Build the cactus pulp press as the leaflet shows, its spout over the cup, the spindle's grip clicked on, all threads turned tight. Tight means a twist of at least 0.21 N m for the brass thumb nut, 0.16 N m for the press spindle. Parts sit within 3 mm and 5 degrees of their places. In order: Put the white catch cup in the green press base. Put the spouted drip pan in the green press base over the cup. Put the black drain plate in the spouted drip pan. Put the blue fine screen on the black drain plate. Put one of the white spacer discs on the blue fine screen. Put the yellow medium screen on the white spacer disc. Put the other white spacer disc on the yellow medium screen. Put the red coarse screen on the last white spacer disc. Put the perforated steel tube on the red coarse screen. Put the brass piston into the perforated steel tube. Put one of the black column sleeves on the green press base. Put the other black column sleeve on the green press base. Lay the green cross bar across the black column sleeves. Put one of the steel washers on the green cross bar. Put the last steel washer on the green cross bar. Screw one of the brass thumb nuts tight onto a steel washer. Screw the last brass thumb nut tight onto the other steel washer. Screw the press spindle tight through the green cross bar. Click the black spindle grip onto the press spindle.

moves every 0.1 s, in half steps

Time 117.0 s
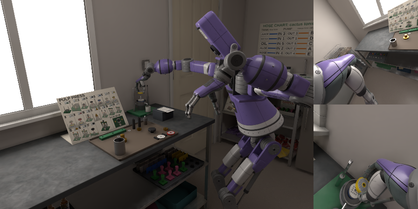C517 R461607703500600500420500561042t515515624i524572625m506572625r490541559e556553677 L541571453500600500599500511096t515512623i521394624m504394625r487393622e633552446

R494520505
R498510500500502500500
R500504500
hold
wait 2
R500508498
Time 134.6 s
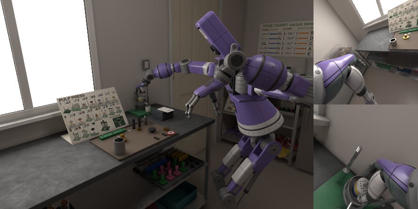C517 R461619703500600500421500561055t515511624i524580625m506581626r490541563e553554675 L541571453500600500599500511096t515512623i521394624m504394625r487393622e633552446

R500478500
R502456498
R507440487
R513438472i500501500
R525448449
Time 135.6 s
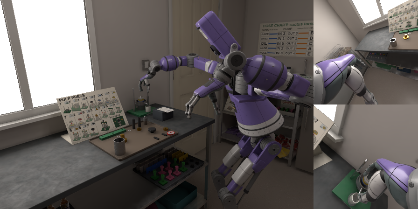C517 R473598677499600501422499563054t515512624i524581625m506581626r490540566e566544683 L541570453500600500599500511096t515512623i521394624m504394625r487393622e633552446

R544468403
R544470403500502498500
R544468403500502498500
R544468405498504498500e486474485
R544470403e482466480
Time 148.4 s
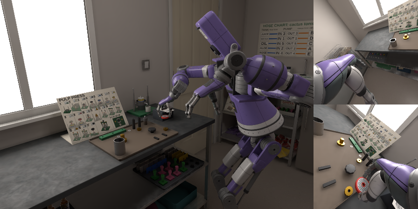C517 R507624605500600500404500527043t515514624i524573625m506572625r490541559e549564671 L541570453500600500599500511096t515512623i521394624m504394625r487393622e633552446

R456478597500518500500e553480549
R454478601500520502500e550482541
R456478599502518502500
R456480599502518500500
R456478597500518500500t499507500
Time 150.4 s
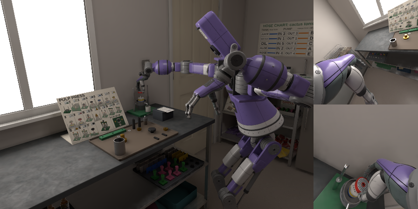C517 R462606703501600499439501579043t515515624i524573625m506571625r490541559e553556675 L541570453500600500599500511096t515512623i521394624m504394625r487393622e633552446

R495520507
R500510500
hold
R500502500
hold
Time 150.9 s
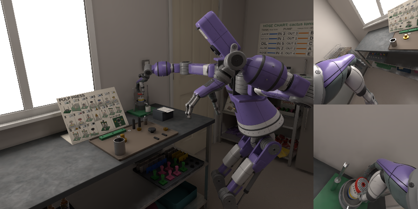C517 R462609704500600500439500579043t515515624i524573625m506571625r490541559e552558674 L541570453500600500599500511096t515512623i521394624m504394625r487393622e633552446

hold
Rt499507500
hold
hold
R500508498
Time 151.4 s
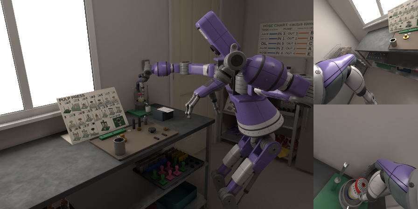C517 R462609704500600500439500579043t514514625i524573625m506572625r490541559e552558674 L541571453500600500599500511096t515512623i521394624m504394625r487393622e633552446

R502514498
R502516500
R500514502
R500512500t501507499i500497500
R500510498
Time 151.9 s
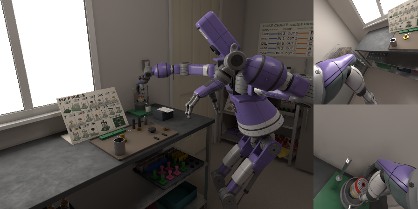C517 R462613704500600500439500579043t514515625i524573625m506572625r490541559e552559674 L541571453500600500599500511096t515512623i521394624m504394625r487393622e633552446

R500506500
hold
hold
R500508498
R502516498
R500518500
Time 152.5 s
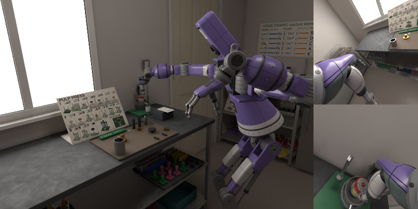C517 R462615704500600500439500579043t514515624i524573626m506572625r490541559e552560674 L541571453500600500599500511096t515512623i521394624m504394625r487393622e633552446

R500512500
R500506500
R500502500
hold
hold
Rt502507499
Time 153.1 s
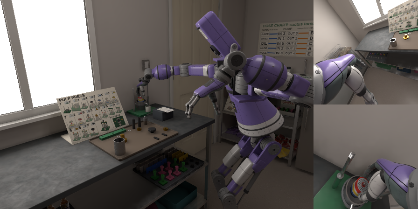C517 R462617704500600500439500579043t514515624i524573626m506572625r490541559e552561674 L541571453500600500599500511096t515512623i521394624m504394625r487393622e633552446

hold
hold
hold
R500502498t500504500i500498500m500498500
Rt499500500i500499500m500499500
Rt500499500i500501500m500501500
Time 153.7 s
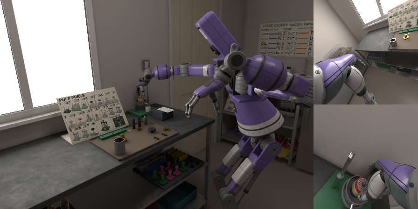C517 R462617704500600500439500579044t514514624i524574626m506572626r490541559e552561674 L541570453500600500599500511096t515512623i521394624m504394625r487393622e633552446

Rt500498500i500502500m500502500
Rt501498500i500503500m500503500
Rt500497500i500503500m500503500
Ri500506500m500507500r500499503
Rt500501500i500504500r500499505
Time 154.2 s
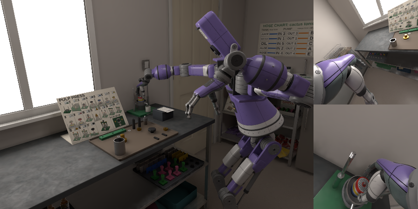C517 R462617703500600500439500579050t515511624i524577626m506575626r490541559e552561674 L541571453500600500599500511096t515512623i521394624m504394625r487393622e633552446

Rr500499505
Rr500500504
R500488502
R500466502
R500438500r500500501
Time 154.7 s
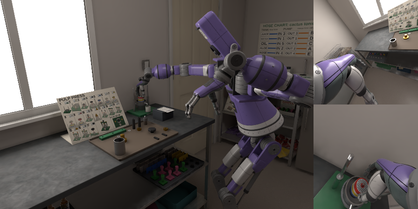C517 R462614704500600500439500579053t515513624i524581626m506581626r490541565e552560674 L541571453500600500599500511096t515512623i521394624m504394625r487393622e633552446

R500414498
R500400500e500454498
R500390500
R500392500
R500398500
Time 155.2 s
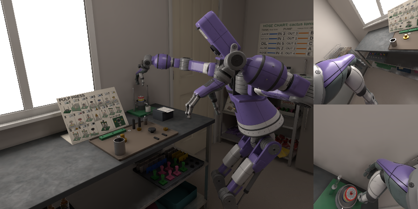C517 R462588704500600500439500579053t515513624i524581626m506581626r490540566e551549673 L541571453500600500599500511096t515512623i521394624m504394625r487393622e633552446

R500410500
R500430498
R500450500
R500468500
R498482500
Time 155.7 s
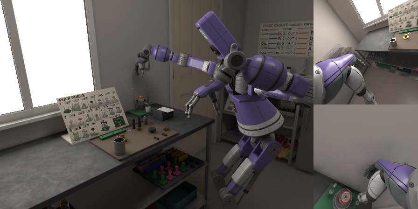C517 R462571704500600500439500579053t515513624i524581626m506581626r490540566e548542669 L541571453500600500599500511096t515512623i521394624m504394625r487393622e633552446

R498492500
hold
hold
B501500504
B503501514
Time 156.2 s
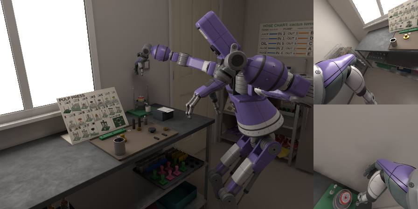C517 R461570702500600500439500579053t515513624i524581626m506581626r490540566e547541668 L542570452500600500599500512096t515512623i521394624m504394625r487393622e633552446

B505503529
B508505545
B510506556
B512506565
B513507570
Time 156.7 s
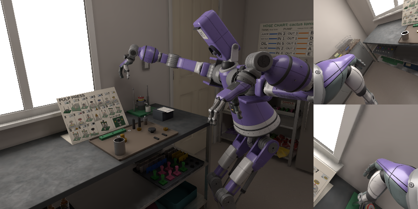C517 R433570666500600500424500565053t515513624i524581626m506581626r490540566e527541652 L560571436500600500595500531096t515512623i521394624m504394625r487393622e649552447

B513507571
B512507569
B511506563
B510505555
B508504543
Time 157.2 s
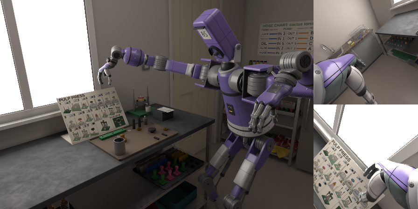C517 R409570616500600500411500546053t515513624i524581626m506581626r490540566e503541622 L587571422500600500586500552096t515512623i521394624m504394625r487393622e672552454

B505503528
B502501512
hold
hold
hold
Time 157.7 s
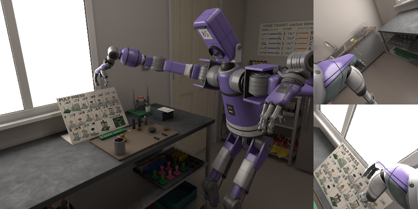C517 R407570608500600500410500543053t515513624i524581626m506581626r490540566e500541616 L591570421500600500584500555096t515512623i521394624m504394625r487393622e676552456

hold
hold
hold
hold
R505508487t500495500i500505500m500505500
R513516471t500490500i500510500m500510500
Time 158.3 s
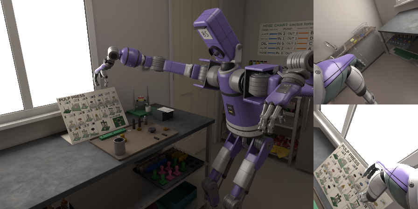C517 R407570607500600500410500543054t515512624i524581626m506582626r490540566e500542616 L591570420500600500584500555096t515512623i521394624m504394625r487393622e676552456

R523528451500502500500t500490500i500510500m500510500
R529538435498504500500
R536546420498504500500
R537548414500504500500
R539552410500504498500e495512486
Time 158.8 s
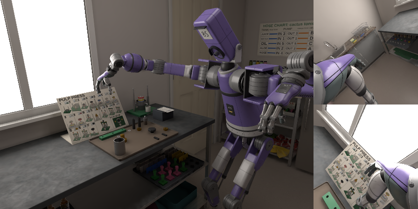C517 R415580589499600500411499546074t515502624i524591626m506591626r490540566e500547619 L591570420500600500584500555096t515512623i521394624m504394625r487393622e676552456

R541552407500504498500
R541550407
R539550412500502498500
R539554410500504498500
R541552409500504500500
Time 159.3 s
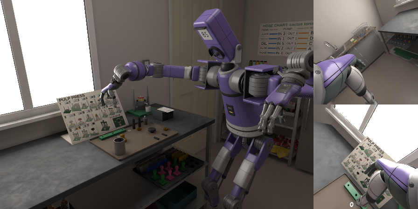C517 R426594565500600500413500549074t515502624i524591626m506592626r490540566e497551611 L591570420500600500584500555096t515512623i521394624m504394625r487393622e676553455

R541552409500504500500e490516447
R541552409500504500500e492516441
R539552410e493518434
R539554412500504498500
R538548416
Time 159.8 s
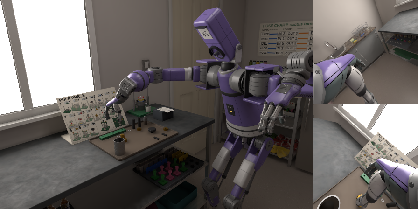C517 R436608542500600500415500552074t515502624i524591626m506592626r490540566e495557595 L591570420500600500584500555096t515512623i521394624m504394625r487393622e676552456

R536546420500504500500
R528536437
R521528452
R515518468
R510512481498502500500
